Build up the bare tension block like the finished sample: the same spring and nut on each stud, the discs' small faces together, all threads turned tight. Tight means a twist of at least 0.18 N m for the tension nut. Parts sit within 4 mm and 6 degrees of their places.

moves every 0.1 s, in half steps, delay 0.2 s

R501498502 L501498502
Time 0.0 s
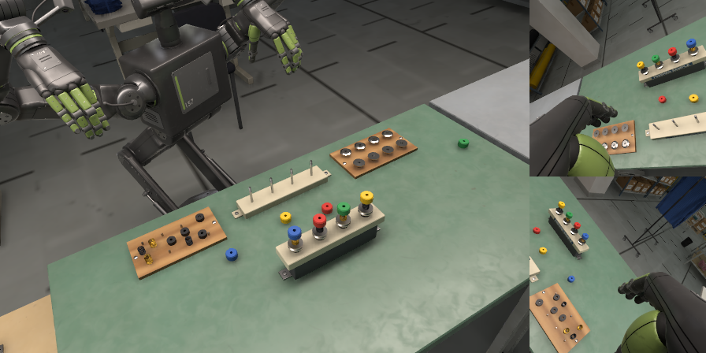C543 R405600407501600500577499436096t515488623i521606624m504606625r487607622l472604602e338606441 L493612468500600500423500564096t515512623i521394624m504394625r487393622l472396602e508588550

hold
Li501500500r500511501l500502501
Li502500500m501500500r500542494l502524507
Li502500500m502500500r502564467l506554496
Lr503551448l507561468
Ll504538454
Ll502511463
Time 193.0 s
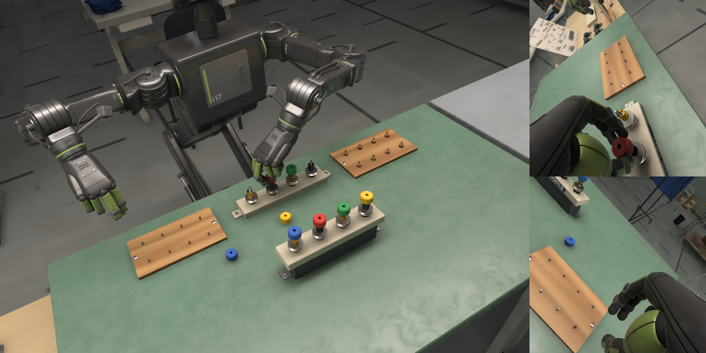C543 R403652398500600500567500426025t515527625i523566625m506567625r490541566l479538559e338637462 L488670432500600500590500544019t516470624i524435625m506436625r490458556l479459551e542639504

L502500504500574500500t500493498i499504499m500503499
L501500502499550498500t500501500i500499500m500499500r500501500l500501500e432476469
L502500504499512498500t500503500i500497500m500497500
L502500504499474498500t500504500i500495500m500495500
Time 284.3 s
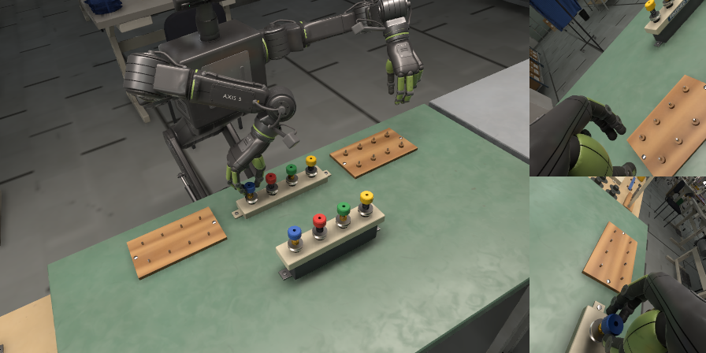C543 R474669425500600500406500466022t515527624i525564626m506564625r490542556l478541551e427599444 L576653486500600500479500598037t516479624i523427626m506427625r490460566l479461559e573634580

R496500500502398499500t500497500i499506499r500499506l501499503
R497498499501390497500i499502500m501502501r500499504l501499506
R497498499501390497500i499499500r500500503
R497498499500390500500r500500502
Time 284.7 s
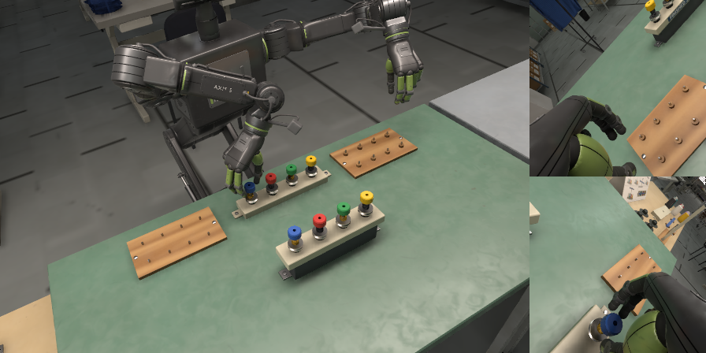C543 R474669426500600500443500418035t515521624i525573625m506571625r490540561l478540554e414596443 L576652486500600500479500598037t516479624i523427626m506427625r490460566l479461559e573634580

R498498501499388498500i499499500r500500502l500500502e393526486
R498498501501388497500r500500502
R496498500502392499500r500500502
R497500499500400500500r500500502e414550494
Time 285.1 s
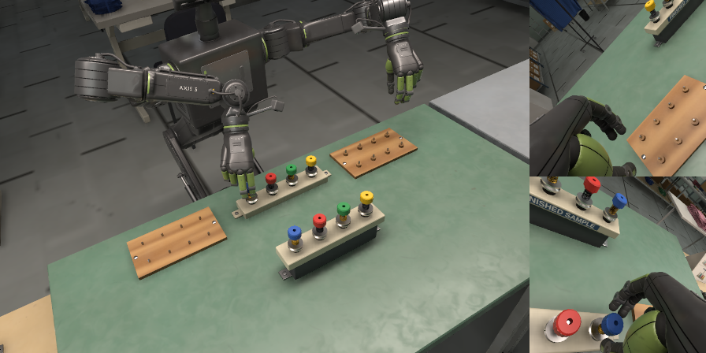C543 R474669425500600500533500405034t515522624i524572626m507571626r490540564l478539559e392602439 L576652486500600500479500598037t516479624i523427626m506427625r490460566l479461559e573634580

R499500498501408497500
R499498498501414497500
R497498499501418497500
R499498498499420498500e485556485
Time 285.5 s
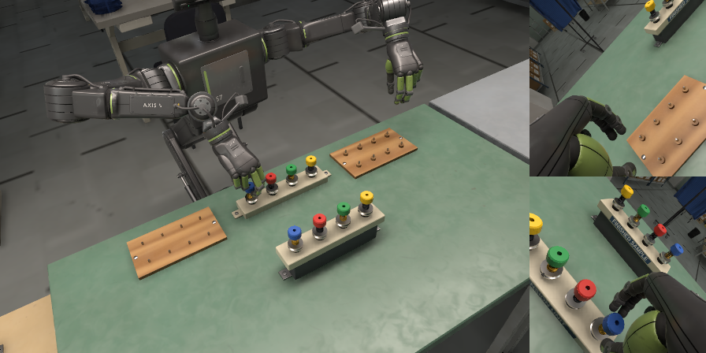C543 R474669425500600500582501442034t515522624i524572626m507571626r490540566l478539559e377612438 L576652486500600500479500598037t516479624i523427626m506427625r490460566l479461559e573634580

R500498500500418500500e500574476
R498500501500414500500e520580471
R498500501502408499500e540568472
R500500500502400499500
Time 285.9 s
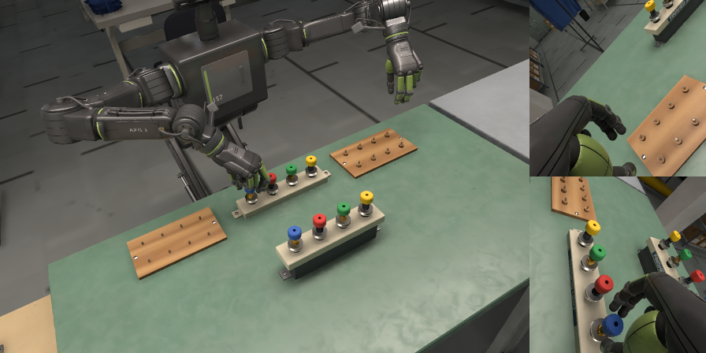C543 R474669425499600500600501499034t515522624i524572626m507571626r490540566l478539559e377627433 L576652486500600500479500598037t516479624i523427626m506427625r490460566l479461559e573634580

R501498502499396498500
R500498504499398498500
R499498503499412498500t500505500i500494500m500494500
R499498503499434498500e562500492
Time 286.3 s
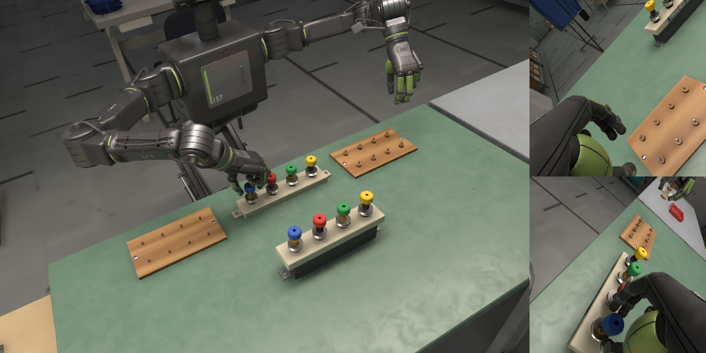C543 R475669425500600500575500567034t515522624i524572626m507571626r490540566l478539559e392634428 L576652486500600500479500598037t516479624i523427626m506427625r490460566l479461559e573634580

R498498501500456500500i500494500m500494500
Rt500504500i500494500m500494500
Rt500499500i500494500m500494500
R498498501498500501500i500496500m500499500
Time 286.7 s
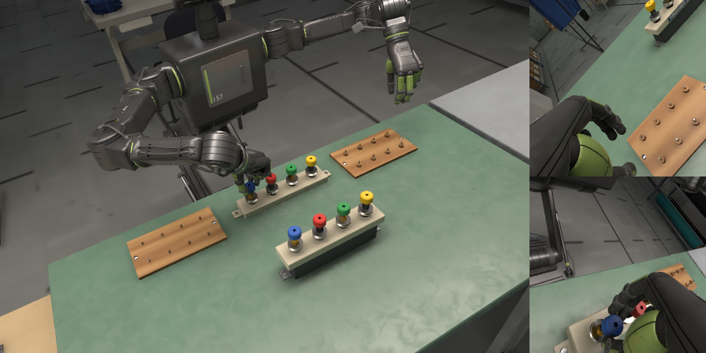C543 R475669425500600500539499592024t515526624i524565626m507565626r490540566l478539559e401634428 L576652486500600500479500598037t516479624i523427626m506427625r490460566l479461559e573634581

Rt501507498i499497498m500497498
R497498499500508500500t501516496i499494498m499494497r500500497l501501498
R497498499500528500500t501517496i499492497m499492496
R497498499500554500500t501513497i499492498m499493497r500500497l501501497e448496505
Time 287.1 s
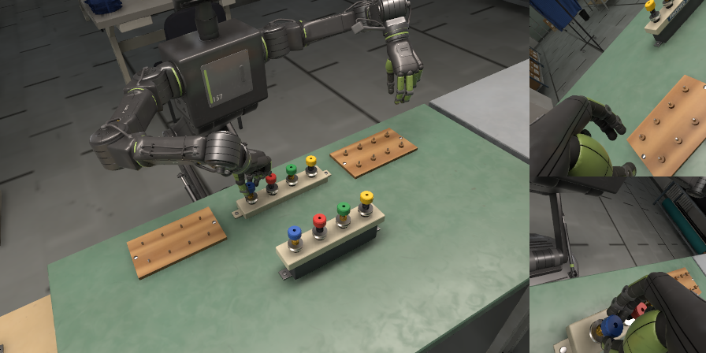C543 R475669425500600500539500592021t515526624i524563626m507563626r490540566l478539559e401634428 L576652487500600500479500598037t516479624i523427626m506427625r490460566l479461559e573634581

R496498500498582501500t502513497i498491497m500493497r500500497
R496498500498602501500t502514496m500492497l500500498
R496498500499608498500t502516496i498490497r500500497l500500498e414484523
R496498500499604498500t503519494i498489496m500490496r500500497l500500498e432464525
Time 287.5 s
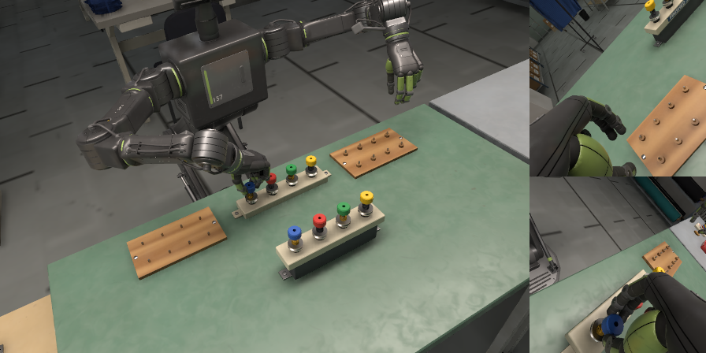C543 R475669425499600500577501564019t514528624i524563625m506562625r490540562l479540556e387633430 L576652486500600500479500598037t516479624i523427626m506427625r490460566l479461559e573634580

R496498500499596498500l500501498
R496498502500590500500r500501498l500501498
R496498502500588500500r500501498l500501498
R496498502498586501500
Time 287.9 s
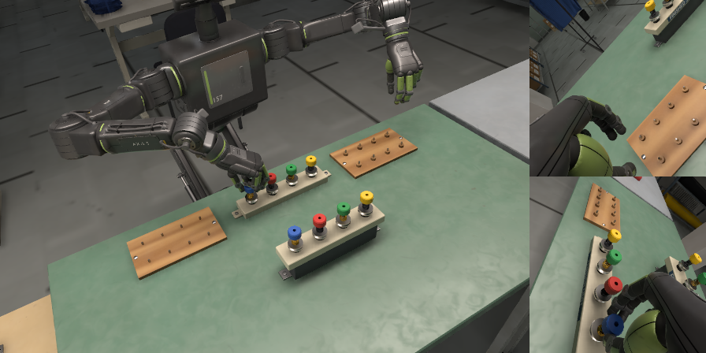C543 R475669425500600500600500495019t514529624i524563625m506562625r490540559l478541553e376626434 L576652486500600500479500598037t516479624i523427626m506427625r490460566l479461559e573634580

R495498502498588501500e525458502
R495498504499592503500r500501499l500500499
R497498503499596503500e564450496
R497498503499602503500
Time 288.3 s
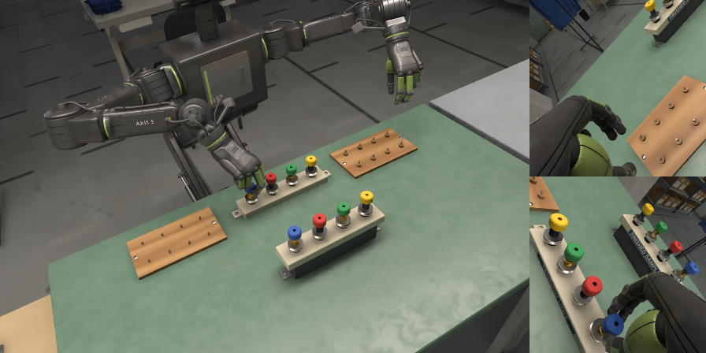C543 R474669425501600500577500436019t515529624i524564625m507563625r490541557l478541552e380619434 L576652486500600500479500598037t516479624i523427626m506427625r490460566l479461559e573634580

R497498503499608503500i498488496r499502499e602454499
R497498503499612503500
R497498503499612503500e611470508
R497498503499612503500e609464520
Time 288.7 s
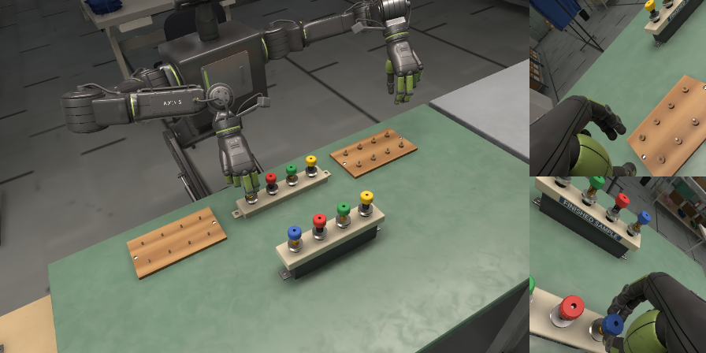C543 R474669425501600501511501401019t515529624i524563625m507562625r490542556l478541551e399610434 L576652486500600500479500598037t516479624i523427626m506427625r490460566l479461559e573634580

R497498503500612504500e604454533
R497498503500608504500e594458540
R499498503499600503500t501516496i499489497m499491497e575480531
R499498503498580501500t500507499i499495499m500496499e554492522
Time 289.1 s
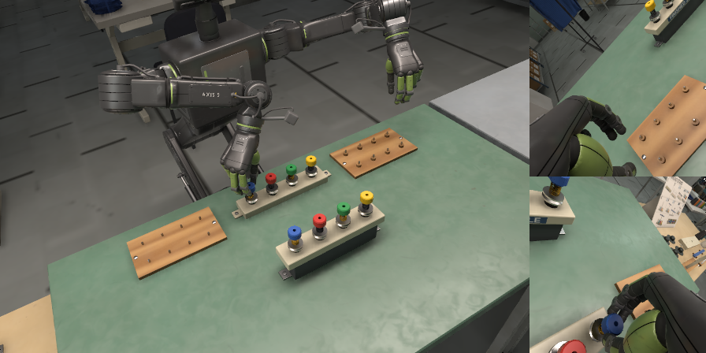C543 R474669425500600501434500424019t515529624i524563625m507562625r490543556l478541551e420601440 L576652486500600500479500598037t516479624i523427626m506427625r490460566l479461559e573634580

R496498502500556500500t500499500i500501500m500501500e536492517
R496498502500516500500t501497500i499503500m500502500
R498498501500476500500t501496500i500505500m500504500
R496498502502436499500t500494500i500507500m500509500r500499502l500499501
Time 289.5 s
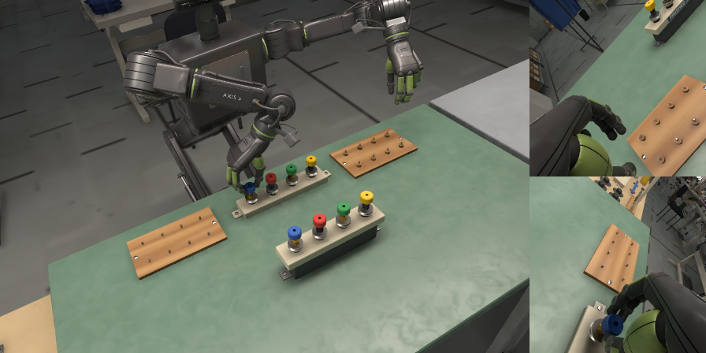C543 R474669425500600500406500467022t515527624i524564626m507563626r490543556l478541551e427599444 L576652486500600500479500598037t516479624i523427626m506427625r490460566l479461559e573634580

R496498500501408497500t500496500i500506500r500498506l500499503
R496498500501394497500t500498500i500503500m500505500r500499504
R497498499499390498500m500501500r501497504l501499506
R497498499500388500500r500498504l501500503
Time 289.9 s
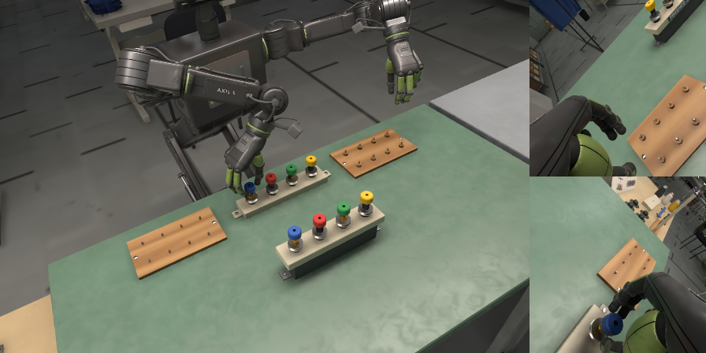C543 R474669425500600500434500424034t515522624i524572626m506572626r490541559l478540553e417597442 L576652487500600500479500598037t516479624i523427626m506427625r490460566l479461559e573634580

R497498499500388500500l500500503e398518486
R498498501501390497500r500500502l500500502
R496498502501390497500r500500502
R497498499502396499500e404548494
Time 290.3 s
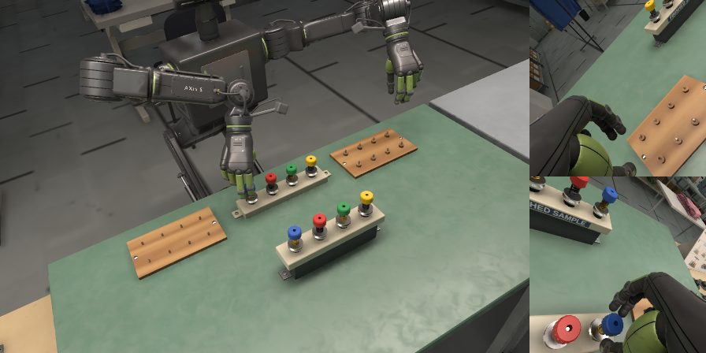C543 R474669425500600500512500401035t515522624i524572626m506572626r490539564l478540557e395601439 L576652486500600500479500598037t516479624i523427626m506427625r490460566l479461559e573634580

R497500499500406500500r500501501
R499500498501412497500r500501501l501499501
R499498498501416497500
R499498498501420497500
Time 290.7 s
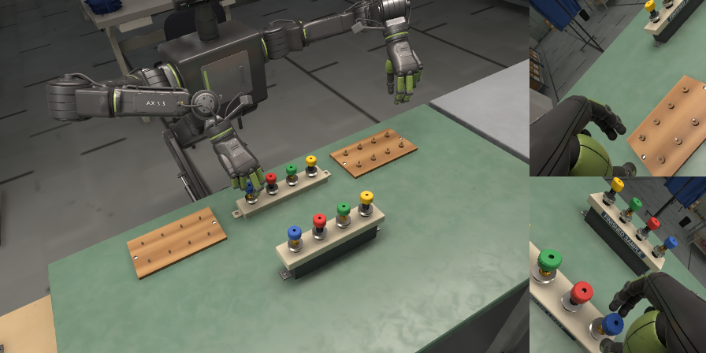C543 R474669425499600500581500441035t515522624i524572626m506572626r490540565l478540559e378612438 L576652486500600500479500598037t516479624i523427626m506427625r490460566l479461559e573634580

R500498500499420498500e493556484
R498498501500418500500e507574475
R498500501500414500500e523578472
R498500501500410500500e539566474
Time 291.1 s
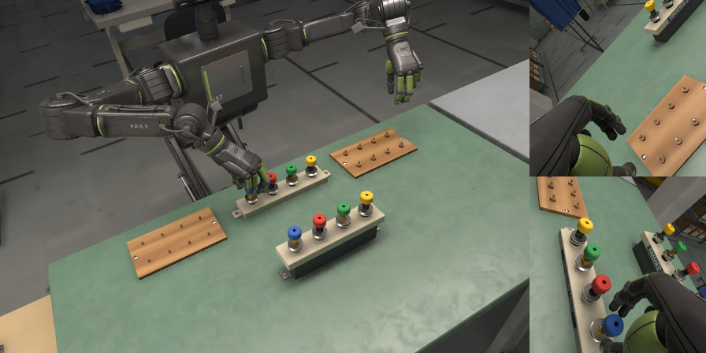C543 R475669425500600500599500490035t515522624i524572626m506572626r490540566l479539560e376624434 L576652486500600500479500598037t516479624i523427626m506427625r490460566l479461559e573634580

R499500503499410498500t500503500i500496500m500496500
R501498502501424497500t500505500i500494500m500494500
R501496502499444498500i500494500m500494500
R498498501500468500500t500504500i500494500m500494500
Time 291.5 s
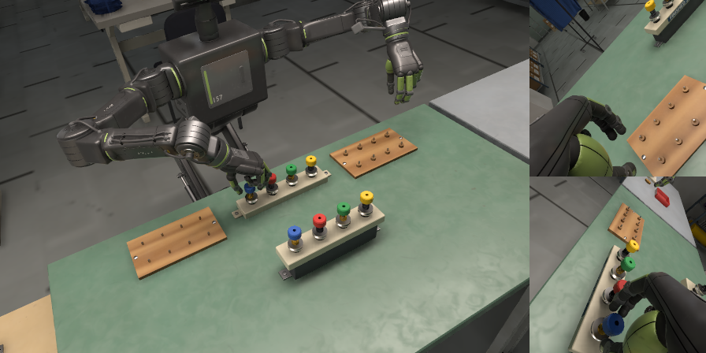C543 R475669425500600500586500551031t515523624i524570626m506570626r490540566l479539560e386634430 L576652486500600500479500598037t516479624i523427626m506427625r490460566l479461559e573634580

Rt500504500i500494500m500494500
R498498501t499499500i500494500m500494500
Rt500505499i499497499m500497498
R498500501498502501500t501514496i498494497m499494496r500500497l500500498
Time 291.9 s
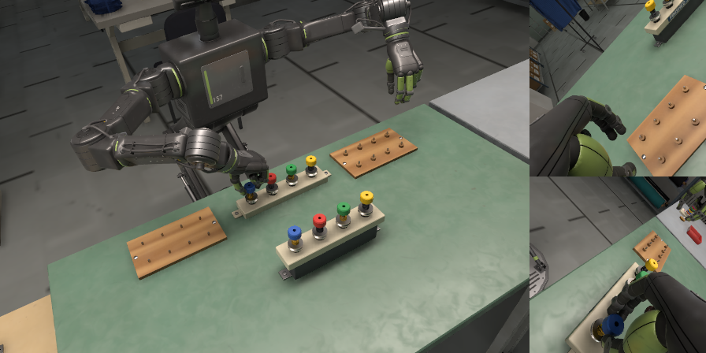C543 R475669425500600501574499568022t516527625i524564626m507564626r490540566l479539560e390635429 L576652486500600500479500598037t516479624i523427626m506427625r490460566l479461559e573634580

R496498500498518501500t502524493i498490496m499491495
R496496500500538500500t503528490i498487495m499488494r500500497l501500497e465488509
R496496500500566500500r500500497l501501497
R497496499498592501500t503527490i497485495m500486494r500500497e439476520
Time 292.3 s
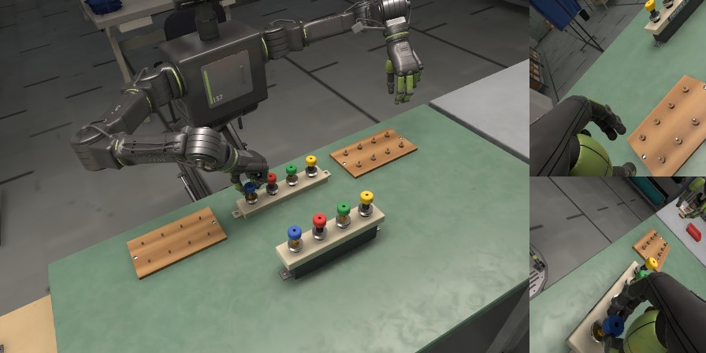C543 R475669425499600500580500560019t515529624i524563625m506563625r490540564l479539558e386633430 L576652486500600500479500598037t516479624i523427626m506427625r490460566l479461559e573634580

R496496500497598499500r500500497l500500498
R496496502497592499500r500500497l500500498e461466520
R496498502500588500500
R496498502500586500500r500501497l500501498
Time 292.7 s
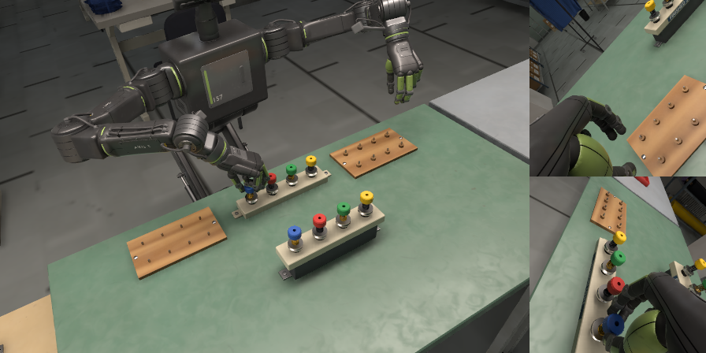C543 R474669425500600500600500493018t515530624i524563625m506563625r490540560l479540554e376628433 L576652486500600500479500598037t516479624i523427626m506427625r490460566l479461559e573634580

R496498500498588501500e516466502
R496498500499592503500e537454499
R496498500499596503500t507526490r499501499l500501499
R494498501499590503500
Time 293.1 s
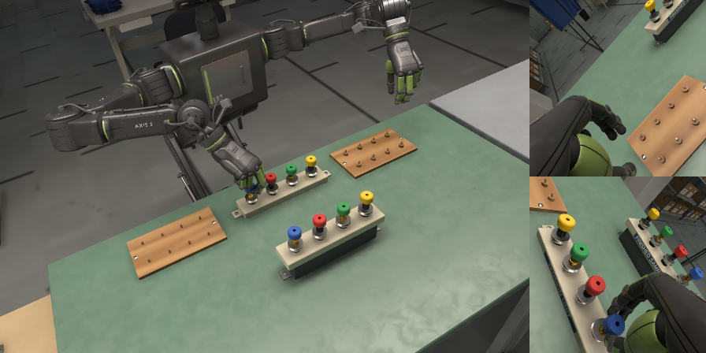C543 R475669425500600500581500441018t512530624i524563625m507564625r490541557l479540552e379620434 L576652486500600500479500598037t516479624i523427626m506427625r490460566l479461559e573634580

R493496499498572501500e560466498
R493496499499556503500t509526490m499484493r500502499l500501499
R492496501499550503500
R492498501499550503500
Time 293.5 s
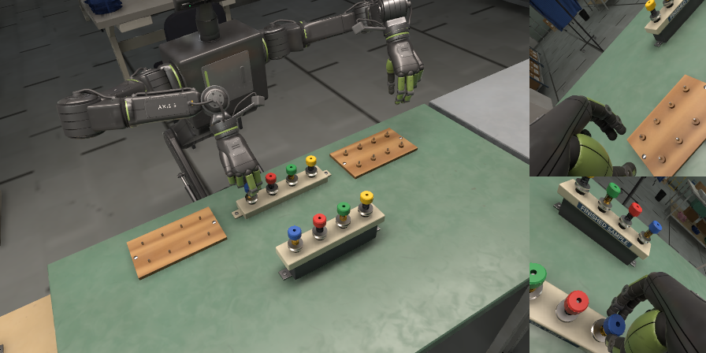C543 R475669425501600500535500406018t511530624i524562625m507564625r490541557l478541552e391614434 L576653486500600500479500598037t516479624i523427626m506427625r490460566l479461559e573634580

R492498501499550503500t511526490
R492496501501542502500
R492496501501530502500t513527490
R492496501502522504500e523490503
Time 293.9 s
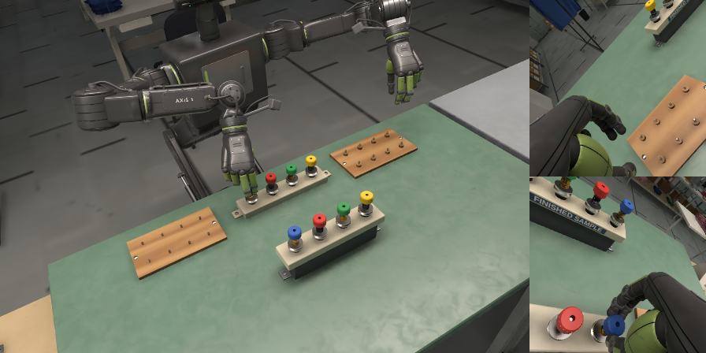C543 R475669425501600499502499400018t511530624i524562625m508564626r490543556l478542551e400611433 L576653486500600500479500598037t516479624i523427626m506427625r490460566l479461559e573634580

R492496501502518504500e521490504
R493498503501518502500
R493498503501518502500t515527490m497483493
R493496503501516502500
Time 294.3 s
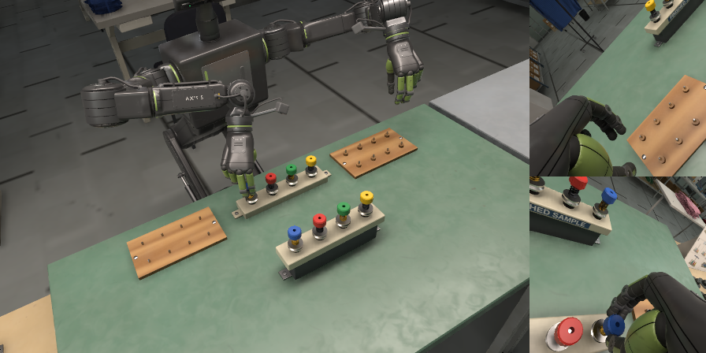C543 R475669425501600500487500401018t511530624i524562625m508564626r490543556l478542551e404610434 L576652486500600500479500598037t516479624i523427626m506427625r490460566l479461559e573634580

R493496503501514502500
R493498503501512502500t515527489i497485494m500486493
R495498502501512502500
R495496502501512502500
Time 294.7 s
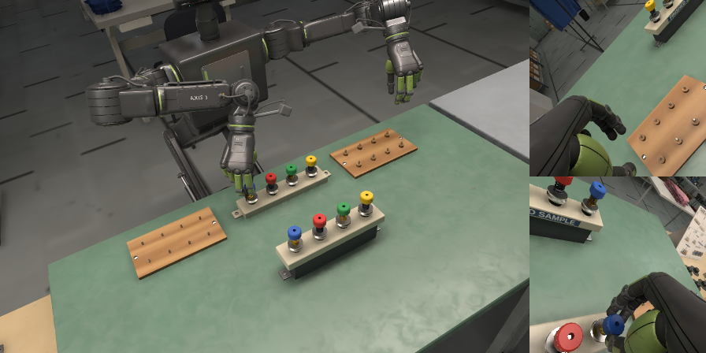C543 R475669425501600500478500403017t511530624i524562625m505562625r490543556l478542551e406610434 L576652486500600500479500598037t516479624i523427626m506427625r490460566l479461559e573634580

R495496502501512502500
R495496502501510502500t516527489i496484494m500486494
hold
hold
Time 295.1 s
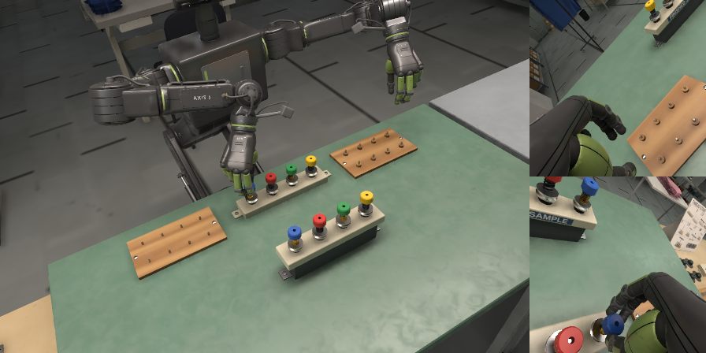C543 R475670425501600500471500404017t511530624i525562625m505562625r490543556l478542551e408610434 L576653486500600500479500598037t516479624i523427626m506427625r490460566l479461559e573634580

Rt512521493i496488496m500489496
R495496502501504502500t505507499i498496499m500496499
Rt500499500i500501500m500501500
R496494502t500497500i500503500m499503500
R496492502500500500500t500495499i500505499m499505499
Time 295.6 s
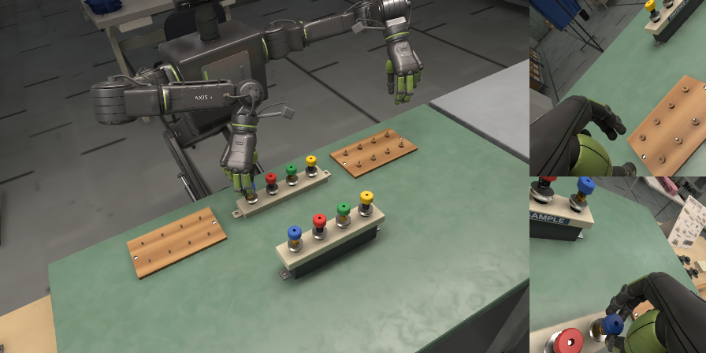C543 R474669425500600499469500405019t511529624i526563626m506564626r490543556l478542551e408610434 L576653486500600500479500598037t516479624i523427626m506427625r490460566l479461559e573634580

R496486502t502491500i499509499m500509499r500498504l501498503
R496476502t503493501i498509500m501507500r500499504l501497504
R497464499t503497501i498505500m501504500r500498507l500499504e496470515
R492450497i499500500r500500504l500499502e491454524
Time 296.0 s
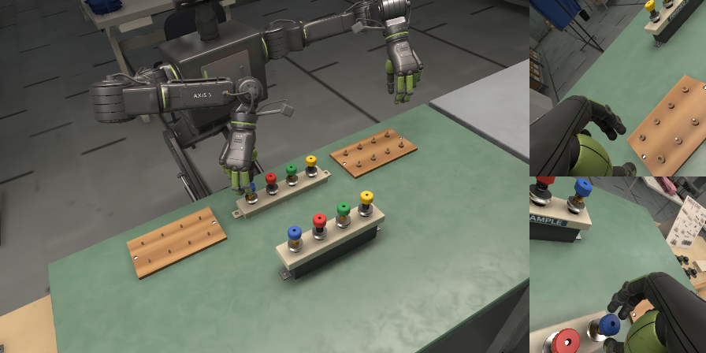C543 R474666425500600500469500405037t513520624i525573625m506572625r490541559l478540554e407608435 L576652486500600500479500598037t516479624i523427626m506427625r490460566l479461559e573634580

R484442498500498500500r500500504l500500502e480462520
R470446496502492499500r500500502e461480511
R455456491502486499500r500500502l500500502
R445468489500476500500r500500502
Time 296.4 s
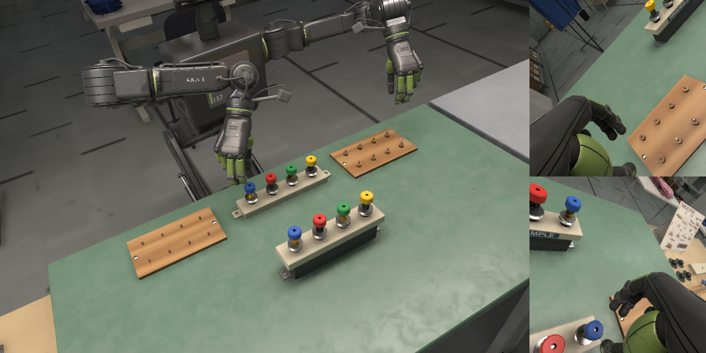C543 R471656425500600500472500404036t514521624i524572625m506573625r490541564l478540556e402601438 L576652487500600500479500598037t516479624i523427626m506427625r490460566l479461559e573634580

R441478491500468500500l501500502
R439482490500464500500r500499501
R438482488500464500500
R438482488500464500500l500499501
